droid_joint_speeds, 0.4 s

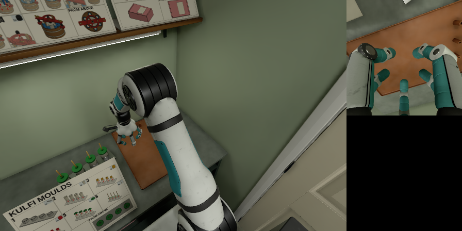R joints -1 34 102 -4 39 76, 623 1 186, 9 -4 -100, 30 -95 6, 60, tips 0 -38 147, 36 -12 147, 22 31 147, -22 30 147, -36 -12 147. Torso joints 781. Base. Camera 11 140 912, 59 -42 -69, -57 -82 0

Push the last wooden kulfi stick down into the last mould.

done
